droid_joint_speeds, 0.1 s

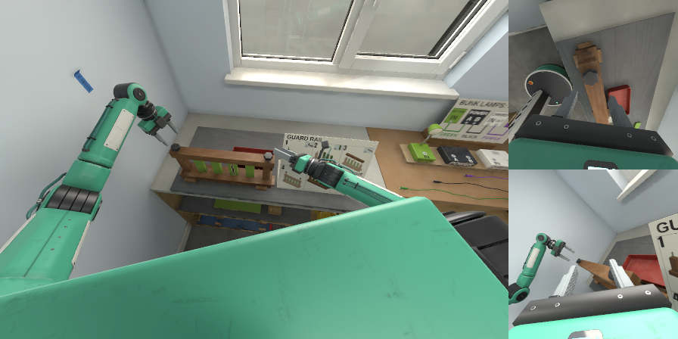R joints -5 54 -27 119 2 1 80, 524 -215 1096, 76 64 -8, 47 -64 -61, 62. L joints 55 25 -40 70 61 -101 -105, 711 219 1087, -3 -23 -97, 74 -66 13, 60. Torso joints 847. Base. Camera 124 -17 1625, 53 -12 -84, -22 -97 0

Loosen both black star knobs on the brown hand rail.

[0.96, 0.39, -0.80, 0.18, 1.11, -0.84, 0.70, 0.44, 0.16, 0.01, -0.54, -0.03, -0.22, 0.05, -1.47, 0.46, 0.000, 0.000, 0.000, 0.00]
